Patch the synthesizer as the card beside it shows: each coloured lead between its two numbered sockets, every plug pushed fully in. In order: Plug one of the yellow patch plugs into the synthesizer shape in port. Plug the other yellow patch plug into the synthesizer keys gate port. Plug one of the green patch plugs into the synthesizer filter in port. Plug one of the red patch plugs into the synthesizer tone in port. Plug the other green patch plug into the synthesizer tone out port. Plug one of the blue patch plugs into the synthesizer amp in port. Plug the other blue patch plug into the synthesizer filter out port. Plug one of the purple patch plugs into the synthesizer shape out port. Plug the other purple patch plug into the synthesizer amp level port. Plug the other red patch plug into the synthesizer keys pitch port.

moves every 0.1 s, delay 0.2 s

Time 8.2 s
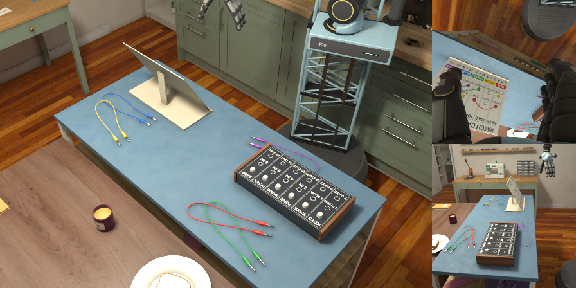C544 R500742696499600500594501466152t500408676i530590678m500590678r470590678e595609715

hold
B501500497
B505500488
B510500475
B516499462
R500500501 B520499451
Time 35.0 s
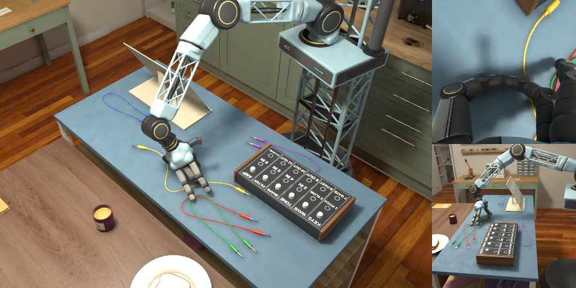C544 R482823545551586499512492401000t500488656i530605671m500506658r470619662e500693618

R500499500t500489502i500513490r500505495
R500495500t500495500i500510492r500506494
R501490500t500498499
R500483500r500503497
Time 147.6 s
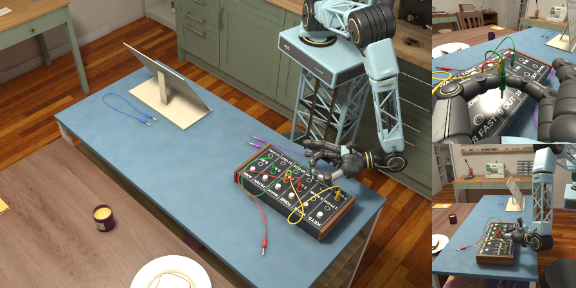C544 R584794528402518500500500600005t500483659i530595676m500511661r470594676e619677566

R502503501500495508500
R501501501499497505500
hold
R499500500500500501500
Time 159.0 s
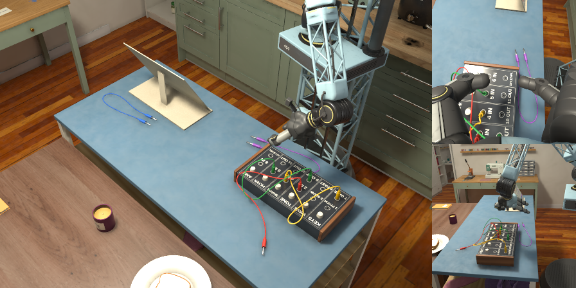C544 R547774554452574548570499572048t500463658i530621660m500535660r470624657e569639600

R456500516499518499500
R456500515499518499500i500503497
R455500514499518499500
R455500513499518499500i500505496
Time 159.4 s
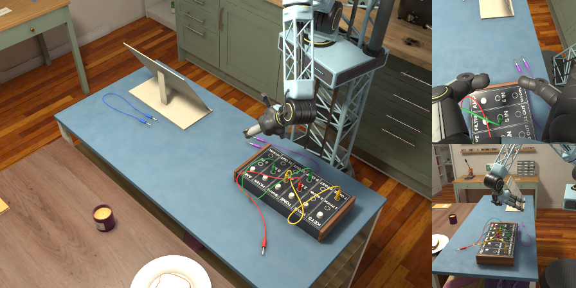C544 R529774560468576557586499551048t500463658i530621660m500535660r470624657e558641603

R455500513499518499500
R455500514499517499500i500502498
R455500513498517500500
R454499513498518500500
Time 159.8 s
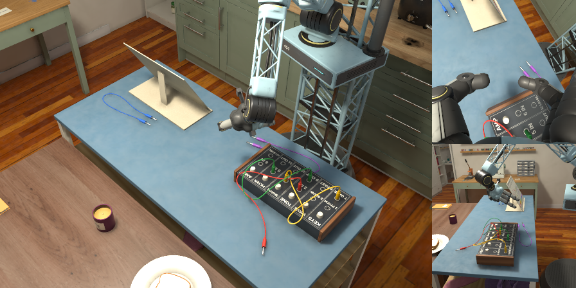C544 R513774565483577562595498530048t500463658i530625657m500535660r470624657e546645606

R454500512499518500500
R454500512499518500500
R455501512498518500500
R454500512498518500500
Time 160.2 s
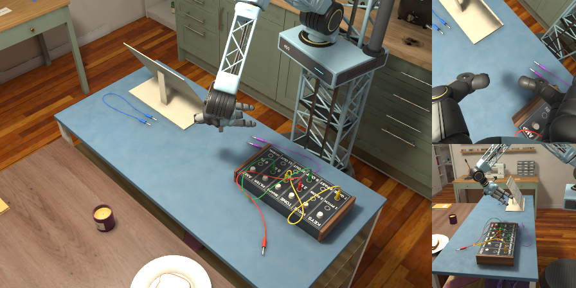C544 R495774570499578563600497505048t500463658i530625657m500535660r470624657e535651609

R454501512498517500500
R454501512499517500500
R456502513499518500500
R455503515498518501500
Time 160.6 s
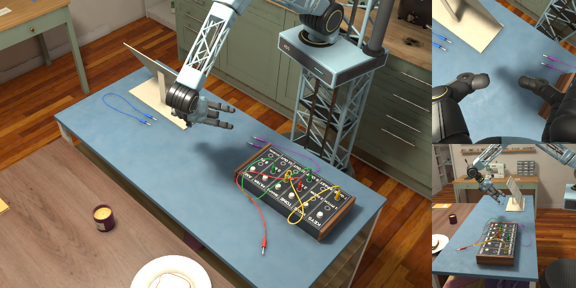C544 R476774574515580559598496479048t500463658i530625657m500535660r470624657e523660613

R455504517498518501500
R457504518499518501500
R458506519499518501500
R459508520498517501500
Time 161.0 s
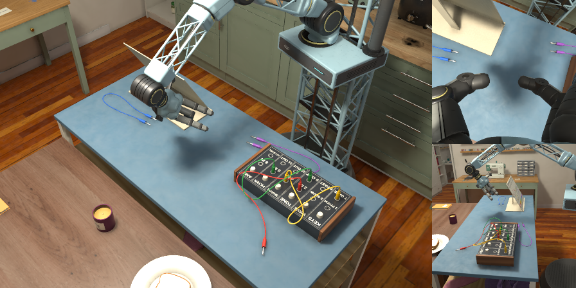C544 R456775581531581550587496451048t500463658i530625657m500535660r470624657e512671617

R460509523498517501500
R461510525499518501500
R463512527499518501500
R466514529499518501500
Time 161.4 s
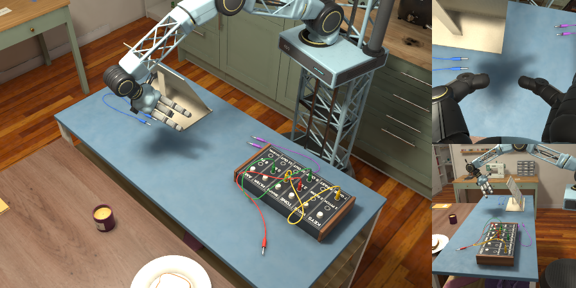C544 R441778588541582540574496433048t500463658i530625657m500535660r470624657e501684624

R469516531498518501500
R473516530499517501500
R483511520499510501500
R494504507
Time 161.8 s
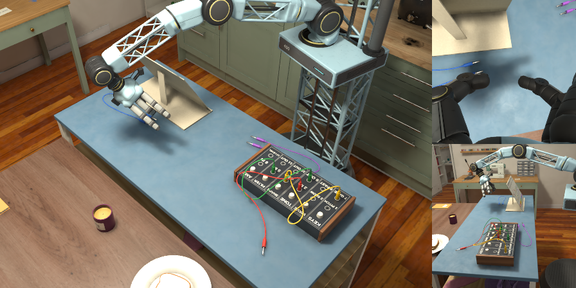C544 R427784600549583527555495416048t500463658i530625657m500535660r470624657e492697633

R501499499500500501500
hold
hold
R490508514500507500500
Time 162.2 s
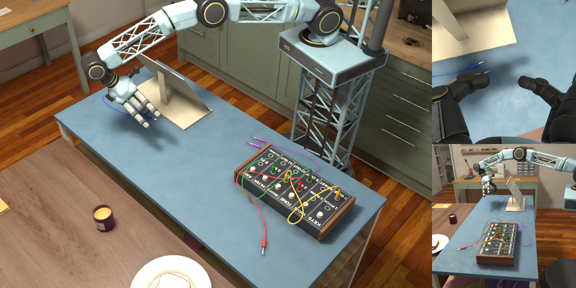C544 R425786603550584523549495413048t500463658i530625657m500535660r470624657e491698635

R481516527499514501500
R474523537499518501500
R475523535499519502500
R478526532499518502500
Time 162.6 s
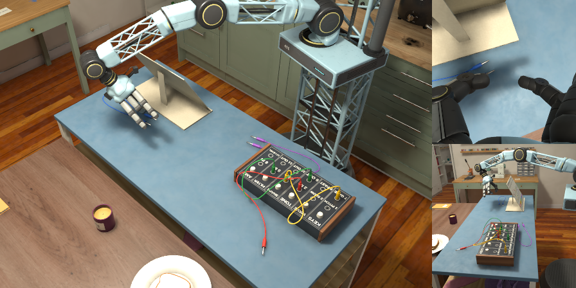C544 R419790610551584517538495408048t500463658i530625657m500535660r470624657e487705641

R479529530499517502500
R484532521499513501500
R491531509500509501500
R497524501
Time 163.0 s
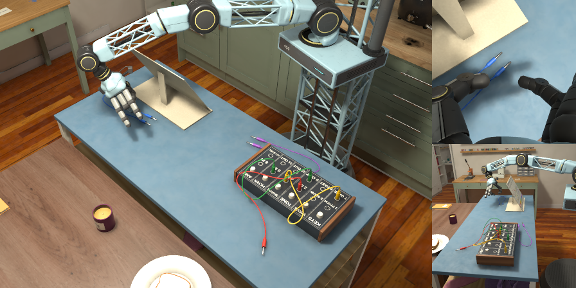C544 R410801622552585502514494401048t500463658i530625657m500535660r470624657e482718651

R500515500500502501500
R500507500
hold
R500500499
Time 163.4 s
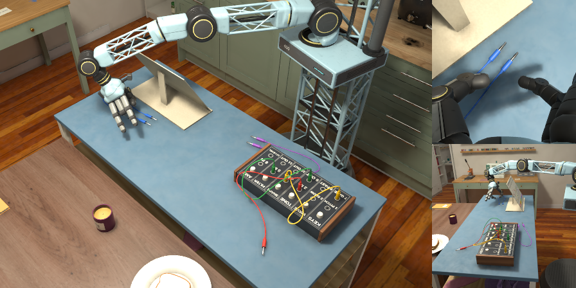C544 R409810623552586499508494400048t500463658i530625657m500535660r470624657e482723652

hold
R501501499t500501500m500498500
R507505499500499500500t500504500m500495500
R514511497m500495500
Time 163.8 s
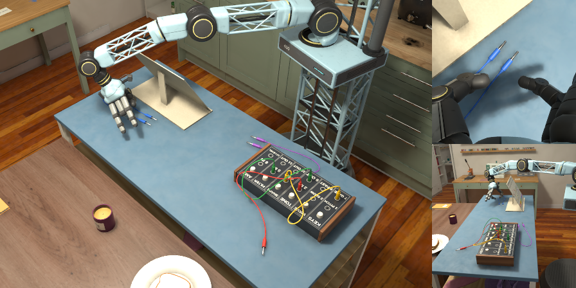C544 R409811623552586499508494400048t500463658i530625657m500535660r470624657e482723652

R517517497500499500500m500495500
R516521497500498500500t500504500m500495500
R511521498t500506500m500495500
R505517499m500495500
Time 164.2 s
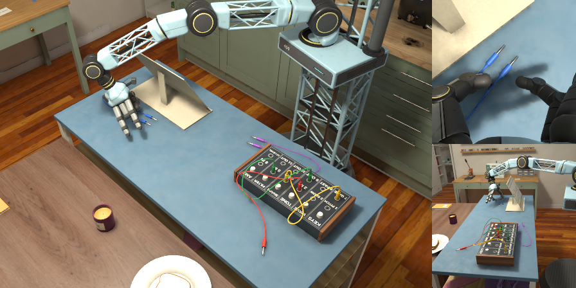C544 R414816622552586500509494401039t500467658i530625657m500529660r470624657e482716652

R501512500t500504500m500495500
R500509501t500503500m500495500
R500505500t500503500m500495500
Rt500504500m500495500
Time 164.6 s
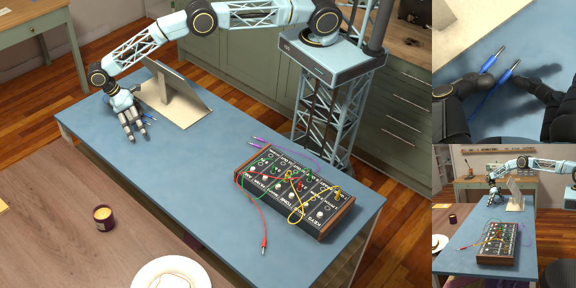C544 R416823622552586500510494401027t500472658i530625657m500523660r470624657e482718652

Rm500495500
R500501500t500504499m500495500
Rt500504499m500495500
Rt500505500m500495500
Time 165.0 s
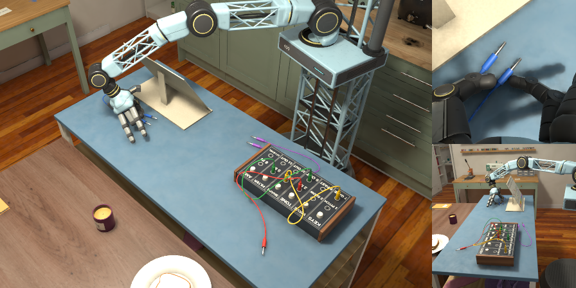C544 R416823622552586500510494401018t500475658i530625657m500517660r470625656e482718652

Rm500495500
Rt500500499m500499500
Rt500503498i500497502m500495497r500497503
Rt500504498i500495504m500494497r500496504
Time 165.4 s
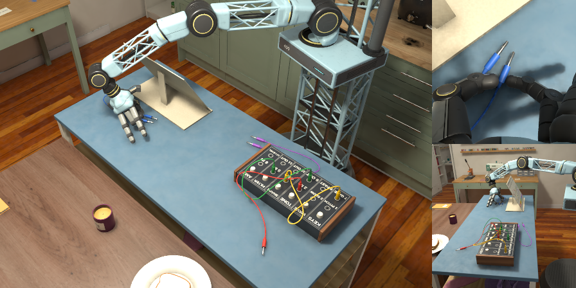C544 R416823622552586500510494401010t500479658i530625657m500512660r470625656e482718652

Ri500494505m500494497r500494505
Rm500496499r500493506
Rt500503499i500496503m500495498r500493506
Rt500504499i500497503m500494498r500493506
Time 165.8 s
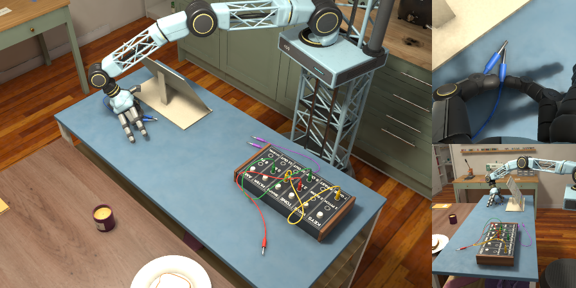C544 R416823622552586500510493401006t500481657i530619661m500510659r470624657e482718652

Rt500505498i500497502m500493497r500492506
Rt500506498i500497502m500492496
Ri500499501m500491495r500492506
Rt500507497i500498502m500490495
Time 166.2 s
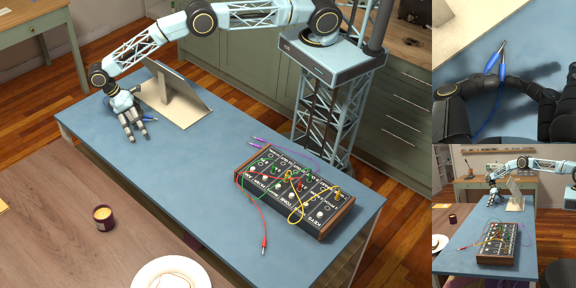C544 R416823622551586499510493401005t500481658i530615665m500510660r470622659e482718652

hold
R501501500t500508496i500500499m500488493
hold
Rt500509495i500499500m500487492r500493506
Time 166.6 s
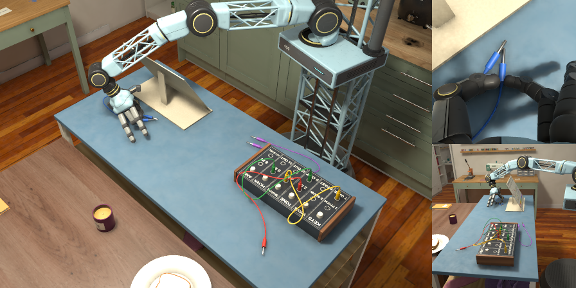C544 R416823622551586499510493401005t500481658i530613666m500510660r470621660e482718652

Rt500510495i500495503m500486492r500492506
hold
Ri500495503m500484491
Rt500511494i500497502m500483490r500492506
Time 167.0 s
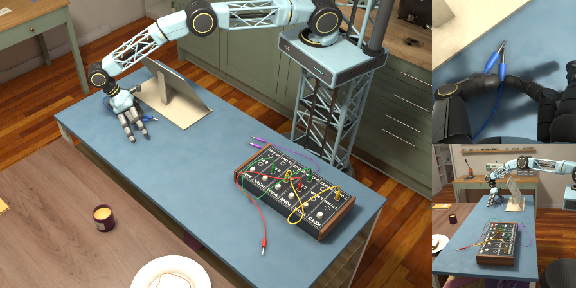C544 R416823622551586499510493401005t500482658i530611667m500510661r470620661e482718652

Ri500497502m500482489
Rt500512493i500497502
R501499501t500513493i500497502m500481488
R501492501
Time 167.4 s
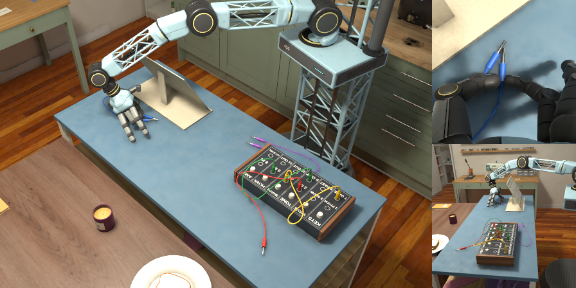C544 R416823622551586499510492401005t500482658i530606670m500510661r470619661e482718652

R501481501502499501500t500514492i500498501m500479486r500492506
R501466500501496503500i500497501r500492505
R501453498500494506500i500495503r500492505
R503447495500493508500t500515491i500495503m500477484r500492505e513438502
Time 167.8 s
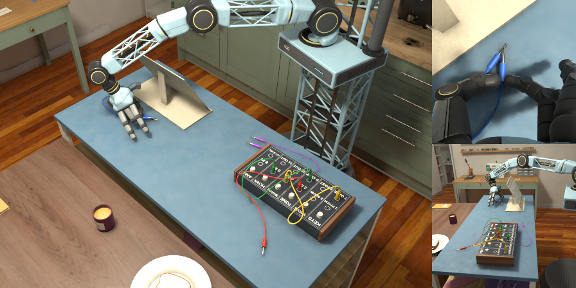C544 R416816622550587501512494401005t500482659i530603672m500510661r470611667e483709652

R506448489499492509500t500514492i500495503m500479486r500492505
R511452479499491509500t500511494i500493503m500484490r500492505
R516458468498490509500t500509495m500486492r500492504
R520466458498490510500t500510494i500497501m500484490r500495502
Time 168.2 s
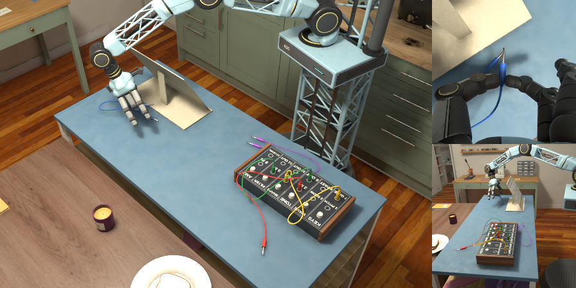C544 R418795618539592504524494403005t500482659i530597675m500510661r470601674e490684652

R523474455497490510500t500509495m500486492
R526481453497490510500t500510494m500484490r500498501
R529485453497490509500t500509495i500501500m500486492
R532488454496491509500t500511494m500483490
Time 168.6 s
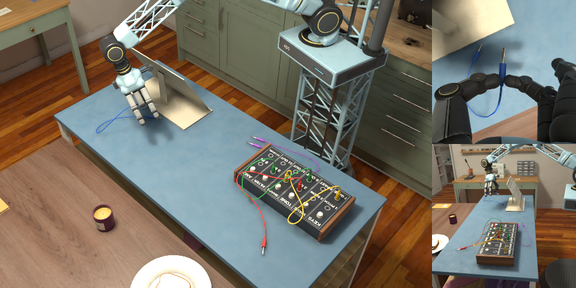C544 R429783597523597505540496409005t500482659i530594676m500510661r470595676e501665646

R535491456495491509500t500510494i500499500m500485490r500498500
R537493458495490509500i500499500r500499500
R538494459495490509500t500511493m500482488
R540495459495490509500t500511494m500483490
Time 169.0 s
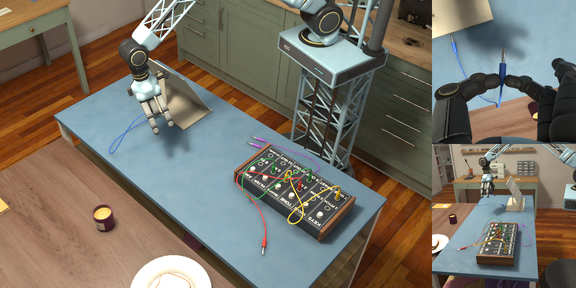C544 R441780581511599502552496414005t500482659i530593677m500510661r470593677e512652640

R540496460494490509500t500510494m500484490
R541496461494490508500t500509495m500486491
R541497462493490508500t500511494m500483490
R542498462493490508500t500512493i500501500m500481488r500501500
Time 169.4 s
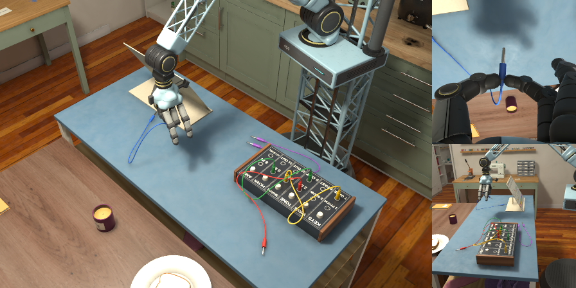C544 R458778565499600495564497423005t500482659i530594676m500510661r470594677e524642636

R542498463493490508500t500511494i500500501m500483490r500500501
R543499463493490507500t500510494i500499501m500485490
R543500464492490507500i500499500r500499500
R542500464492490507500r500501499
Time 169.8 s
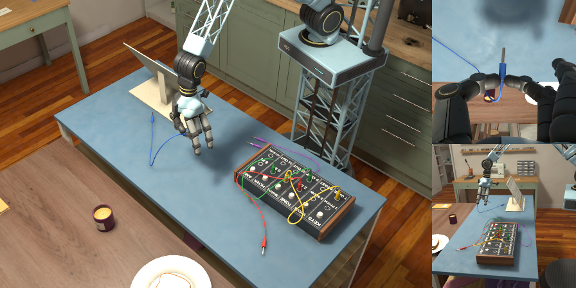C544 R475778549489598484574497433004t500482659i530594677m500510661r470594677e534636632

R543499464492490506500t500511493i500501499m500482488r500501499
R543500464492490506500t500511494m500483490r500499500
R543500466491490506500t500509495m500486491r500499500
R544500467491490506500
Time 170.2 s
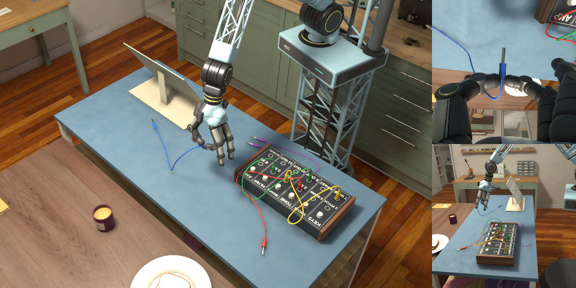C544 R493778534483594471583498445004t500482659i530594676m500510661r470594677e543632627

R545499467491490505500r500501500
R546499469491490505500
R547499472491490505500
R550498476490490504500
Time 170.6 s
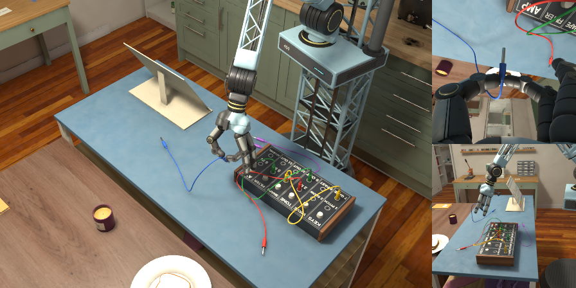C544 R512778520482588457591498458005t500482659i530594676m500510661r470594677e553630621

R551497483490490504500
R548494501490490504500t500510494m500484490
R542492520490489504500t500509495m500486491e520485512
R526492540490489503500t500510494m500484490e501484526
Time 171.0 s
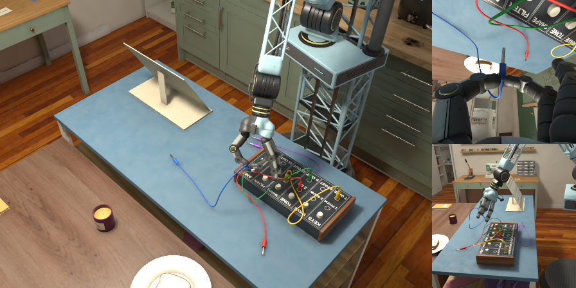C544 R535776515484579441596499473005t500482659i530594676m500510661r470594677e567627617

R510494552490490502500e488486533
R503499557490490501500t500512493m500482488
R503507555490489501500t500513492m500480486
R502522547490490501500t500515491m500477484
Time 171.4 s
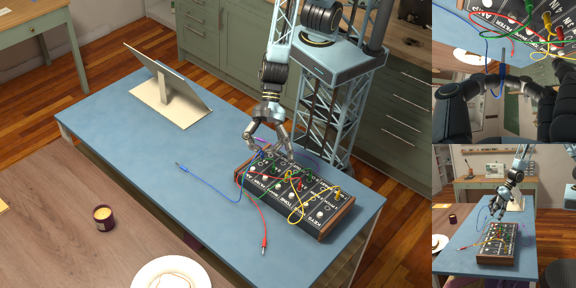C544 R540773532490571430599500485004t500482659i530594676m500510661r470594677e566621628

R501536534491491501500t500516490m500475482
R500541518493493500500t500518489m500473480
R499537507495495500500
R499527502
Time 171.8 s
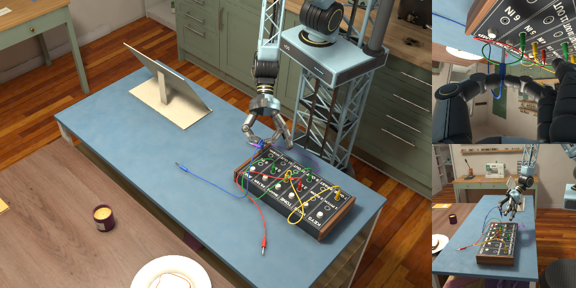C544 R541785547499562421600500498004t500482659i530594676m500510661r470594677e551630624

R500517501499499500500t500514491i500499501m500478485r500499500
R500507500t500511493i500498501m500482488r500498501
Rt500509494m500486491
Ri500499500
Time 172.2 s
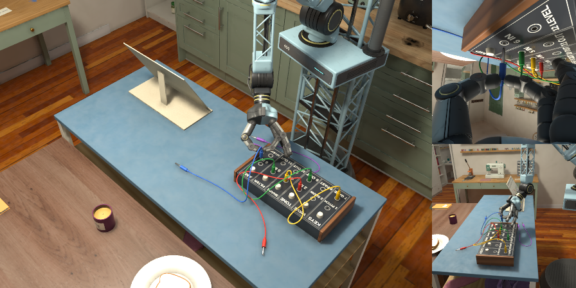C544 R541793547501560420600500501004t500482659i530594677m500510661r470593677e544638618

R500500500i500501500r500501499
Ri500509496r500510495
Ri500515492r500516492
Ri500515491r500515492
